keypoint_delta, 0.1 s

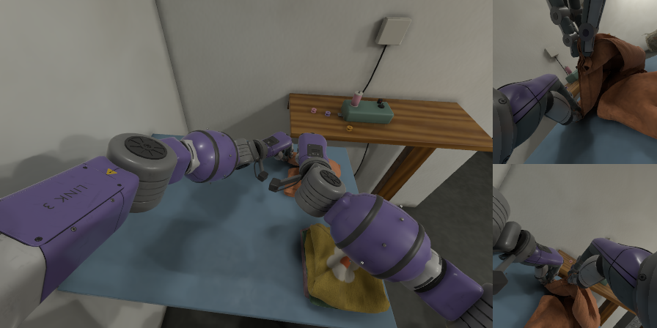R 153 428 423, 10 82 56, 15 -57 81, 0, tips 15 38 125, 21 51 126, 3 50 127, -13 47 122. L 140 523 510, 42 85 32, -68 53 -51, 0, tips 14 -38 125, 21 -50 125, 3 -48 126, -13 -47 122. Base. Head 8 48. Camera 544, 0 74 67, 100 0 0

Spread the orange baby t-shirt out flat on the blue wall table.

R500500500t507545473i497472485m503484491r500501500 L500500500t507456473i497528485m503514492r500500500 B500500500
